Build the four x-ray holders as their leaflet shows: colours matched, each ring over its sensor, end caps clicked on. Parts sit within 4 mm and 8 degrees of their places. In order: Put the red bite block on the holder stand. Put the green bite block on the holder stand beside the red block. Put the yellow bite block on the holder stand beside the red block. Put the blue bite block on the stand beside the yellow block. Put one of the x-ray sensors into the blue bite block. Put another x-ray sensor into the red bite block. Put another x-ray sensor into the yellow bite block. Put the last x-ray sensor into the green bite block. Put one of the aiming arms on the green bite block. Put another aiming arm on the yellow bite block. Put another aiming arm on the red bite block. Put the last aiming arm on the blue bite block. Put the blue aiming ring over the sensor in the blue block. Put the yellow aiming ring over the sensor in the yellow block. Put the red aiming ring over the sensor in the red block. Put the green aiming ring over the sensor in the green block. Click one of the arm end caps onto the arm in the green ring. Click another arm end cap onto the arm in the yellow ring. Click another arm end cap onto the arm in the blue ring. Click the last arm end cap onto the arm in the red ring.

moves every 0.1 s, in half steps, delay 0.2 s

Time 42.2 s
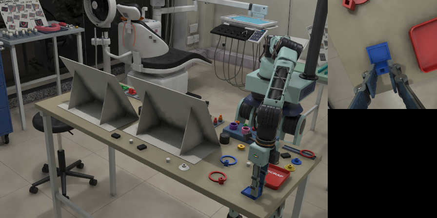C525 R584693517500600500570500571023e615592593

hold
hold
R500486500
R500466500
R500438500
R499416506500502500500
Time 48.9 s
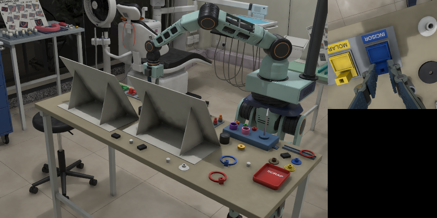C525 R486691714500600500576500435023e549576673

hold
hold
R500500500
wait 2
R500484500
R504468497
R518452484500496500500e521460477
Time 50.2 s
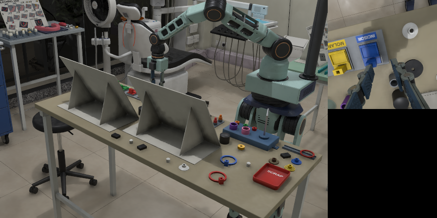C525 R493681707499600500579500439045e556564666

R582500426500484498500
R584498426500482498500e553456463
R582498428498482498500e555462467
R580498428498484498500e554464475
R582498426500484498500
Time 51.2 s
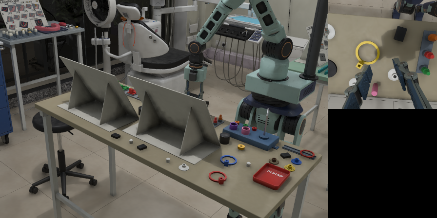C525 R539679667499600500594501467048e587537650

R539498400500482498500
R541498398500482498500
R549498400498484500500
R554498406498486500500
R560498411500486500500
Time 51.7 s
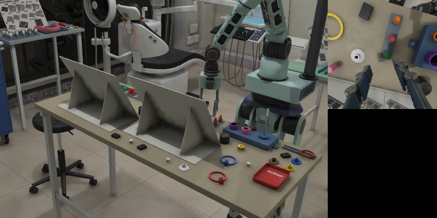C525 R553679641500600501599500484048e601535640

R566498414500486500500e554500473
R573500419498486500500e553500477
R576500425498486498500
R584498430498486498500
R589498435498486500500
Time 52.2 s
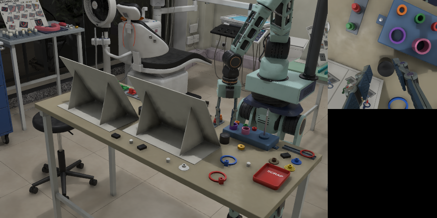C525 R571678617499600501600501497048e615534633

R594498442500486500500
R595498448500486500500
R598498456498486498500e556498503
R602498463498484498500
R605498471500484500500
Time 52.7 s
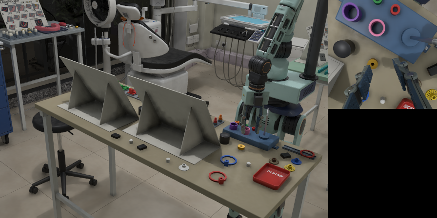C525 R596678600499600501599501510048e631534631

R604500473500484500500
R595506466498482498500
R578518460498484498500
R549540468500490498500
R522556483
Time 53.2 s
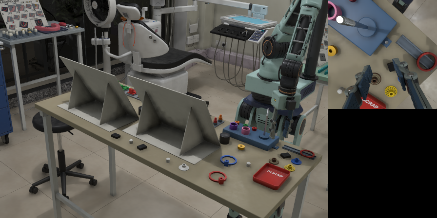C525 R624678591499600500597501525048e645534633

R505548495
R500532500
hold
R500504500
hold
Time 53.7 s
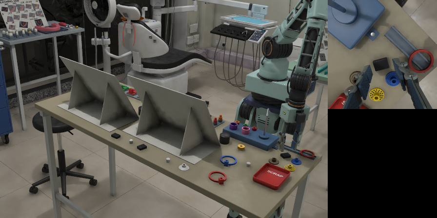C525 R631689586500600501596500530048e648541623

hold
R496512498
R493524493
R495526493e499520478
R498522498
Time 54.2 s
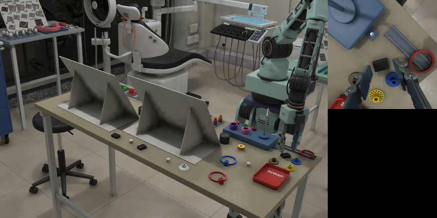C525 R631691586500600500596500530048e647542622

R500514502
hold
hold
R502498500500500500477
hold
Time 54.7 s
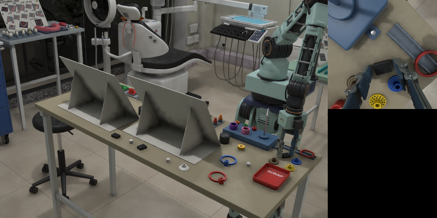C525 R630696586500600500596500530048e646546618

hold
hold
hold
hold
hold
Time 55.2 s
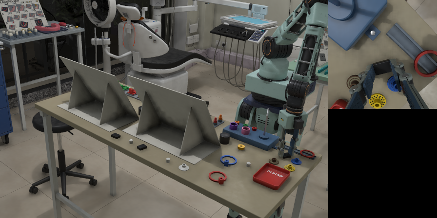C525 R630696586500600500596500529035e646546618

hold
R500486500
R500468500
R498440500
R496420503
R482420518500504500500
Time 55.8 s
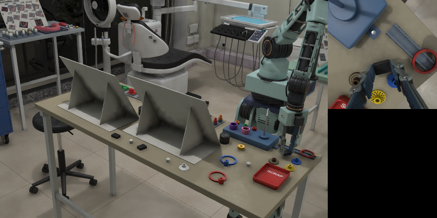C525 R630691586500600500596500530035e647543620

R463440534500508500500
R435468538502512500500
R413492537502516500500e467494504
R403504532502518500500
R399504531502518500500
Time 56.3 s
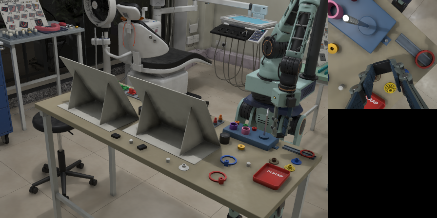C525 R619675592500600500597500523035e643532635

R399504535500516502500
R404504540500514502500
R407502546500514502500
R409502551500514502500
R412502559502514502500e454504500
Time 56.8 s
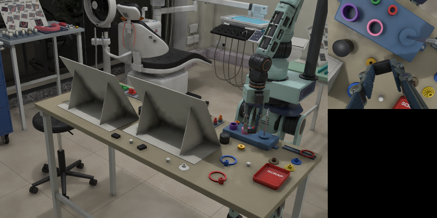C525 R592676602501600500600499508035e630533633

R417504566502512500500e453506502
R422504571500512500500e451504508
R426502575500514502500
R431502580502512502500
R437502585502512500500
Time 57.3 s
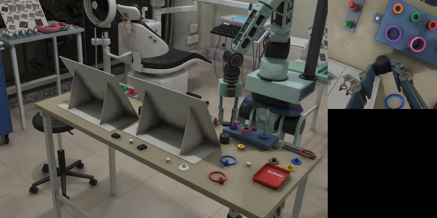C525 R568677620501600500600499495035e615534635

R444502588500514500500
R449504594500514500500
R455504595502514502500e458504525
R461504598502516502500e460506525
R469504601502518500500
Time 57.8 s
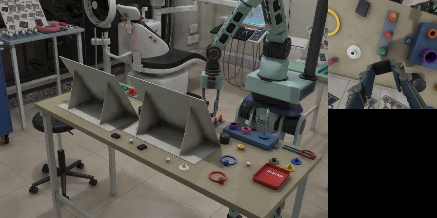C525 R552678644501600499598499483035e601534642

R469502603502518500500
R456502591500516500500
R441504581500516500500
R429504578502516500500e444532513
R424504577502516500500
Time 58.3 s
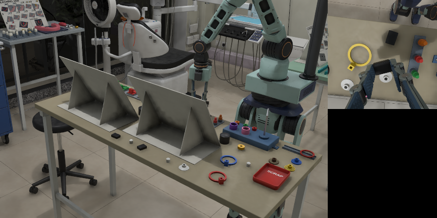C525 R541678670500600499594499467035e589536651

R422504575502516502500
R424504573502516502500
R424502575500516502500
R424502575500516502500e446546527
R424502575502516502500
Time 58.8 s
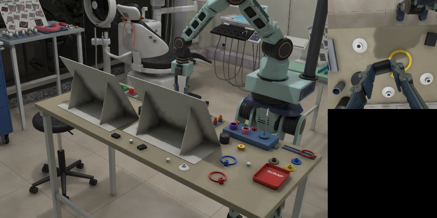C525 R520680691501600500588499453035e573546657

R424504571502516502500
R426506571500516502500
R426512571500516502500
R438520559502514502500
R454528544502510502500
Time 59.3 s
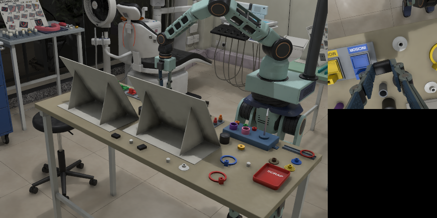C525 R500681711501600499580499440035e558560667

R472528527
R489522511500502502500e489522505
hold
R500504498
R500500500
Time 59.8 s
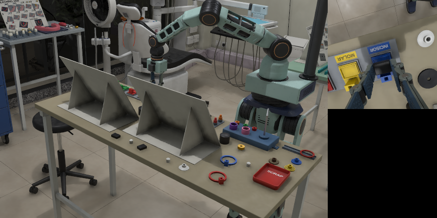C525 R491687719500600500576499435035e550572674

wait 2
R502502502
R503506504500498500500
R502512502
R500516500
R500514500
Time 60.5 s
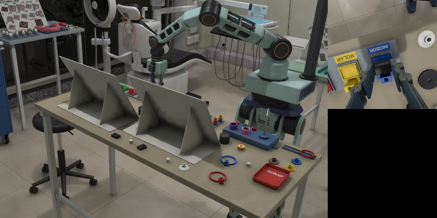C525 R491688720500600500576500435035e550572674

R500510500
R500508500
R500506500
hold
hold
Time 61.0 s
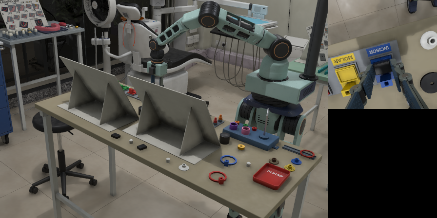C525 R491691720500600500576500436035e549574675

hold
R500500500500500500515
R500500500500500500512
hold
hold
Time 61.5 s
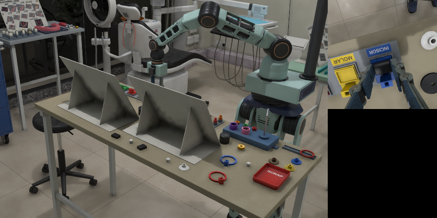C525 R491692720500600500576500436041e549574675

hold
hold
R500490500
R500478500
R500464500
R500458500
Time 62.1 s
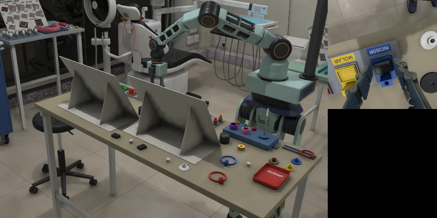C525 R491690720500600500576500436047e549574675

R500466500
R500478500
R500490500
hold
hold
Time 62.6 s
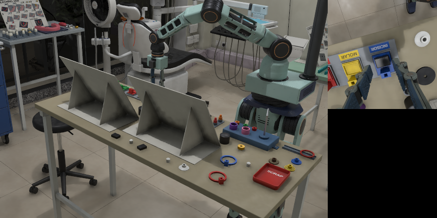C525 R491682720500600500576500436047e552569674

hold
B500498500
B500496500
B500493500
B501490500
B501487500
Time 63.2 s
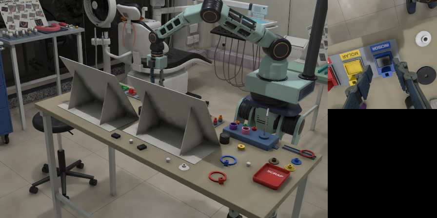C525 R490682721500600500576500436047e551568675

B501484500
B501481500
B501479500
B502477500
B502474500
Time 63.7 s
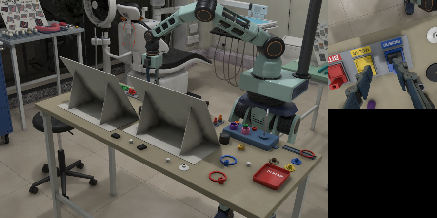C525 R483682726500600500576500436047e545568679

B502472500
B502470500
B502469500
B502467501
B502466501
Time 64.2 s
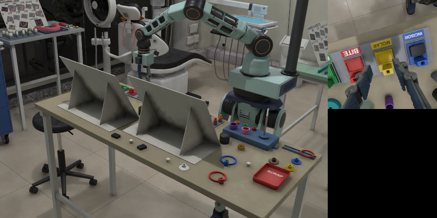C525 R471682735500600500576500436047e534568688

B502464500
B502463500
B502462500
B503461500
B503461500
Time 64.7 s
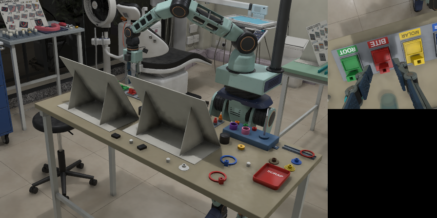C525 R455682746500600500577500436047e518568699

B502461500
B502461500
B502461500
B503461500
B503462500
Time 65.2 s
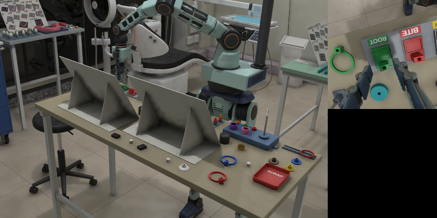C525 R438682759500600500577500436047e501568712

B502463500
B502464500
B502466501
B502467501
B502469500
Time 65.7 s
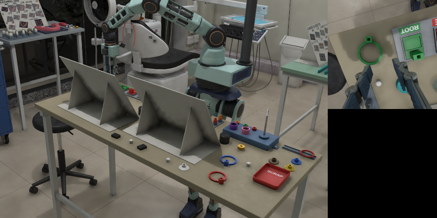C525 R422682771500600500577500436047e484568725

B502471500
B502473500
B502475500
B501477500
B501480500
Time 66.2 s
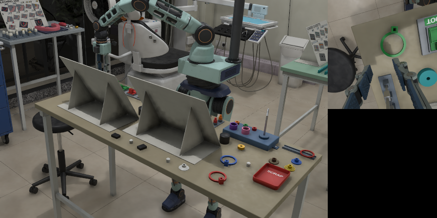C525 R408682780500600500577500436047e471568734

B501482500
B501485500
B501488500
B501490500
B500493500
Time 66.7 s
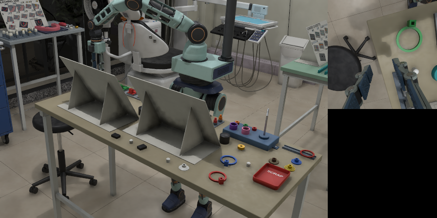C525 R400682786500600500577500436047e462568741

hold
hold
hold
hold
hold
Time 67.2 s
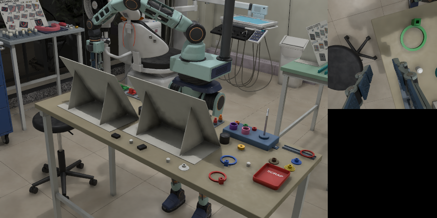C525 R399682788500600500577500436047e460568743

hold
R500484498
R501466496
R506440485
R512422467500500500504
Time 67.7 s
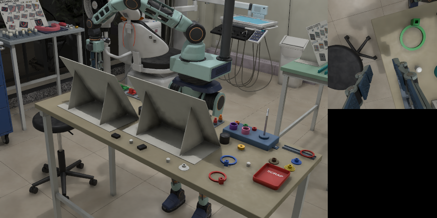C525 R399680788500600500577500436047e460568742

R519422444
R526436425
R532452409500500498497e548454442
R533464401e550462440
R533470399e551464446
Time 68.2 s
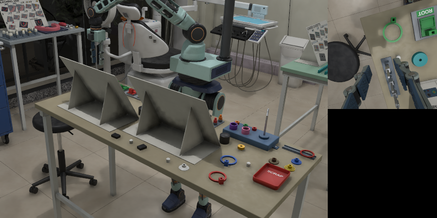C525 R403661774499600500577501436051e470554734

R535474404e553468452
R535474402e554470457
R535472398e555472461
R533472401e553476465
R533472399e552478468
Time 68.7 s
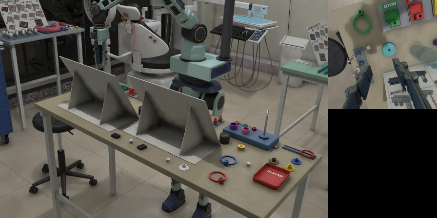C525 R413653746500600500577501436048e485544720

R533472399e552480470
R535472402e550484474
R535474402e549486478
R533472399e547488480
R533470399e543490479
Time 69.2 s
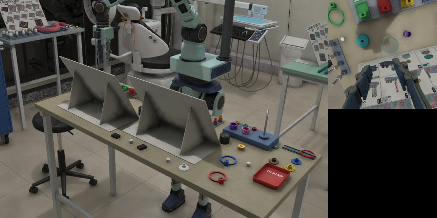C525 R423645719500600500577500436048e500538711

R533472401e539494479
R535474398498500500500e537496481
R535472398e535500480
R535472400
R533472401
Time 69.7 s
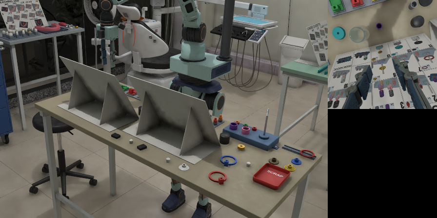C525 R433637691500600500577500436048e512535705

R533472401
R533472401
R533474401
R533474401
R535472398e515522464
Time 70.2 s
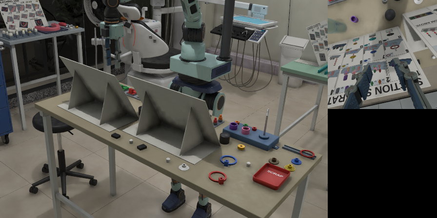C525 R442629664500600500577500436048e519537699

R533472399
R533474401
R535474400
R533474401
R533480401
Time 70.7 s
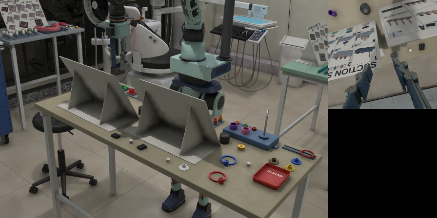C525 R452622637500600500577500436048e522543690

R533504403
R529534415
R517568444
R506592472e514532474
R503592490e517524480
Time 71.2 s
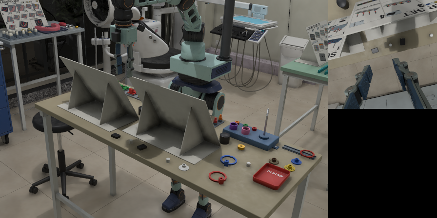C525 R461623612500600500577500436048e518556679

R500576498500500502500
R500552502
R498530502
R500514500
hold
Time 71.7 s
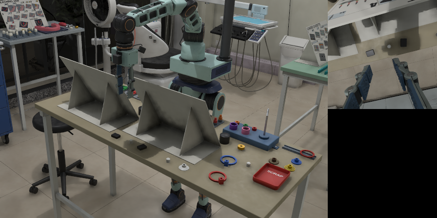C525 R461643610500600500577500436048e520563674

hold
hold
R502506496500490500500
R509514491500478500500
R518528484500460500500
R529540480500444500500
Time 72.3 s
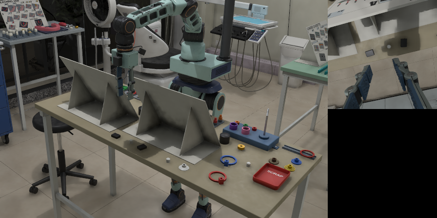C525 R462645609500600500578500438048e521563673

R531548476500432500500
R534550474500428500500
R534550474500428500500
R536552474500426498500e506522487
R534558474500428498500
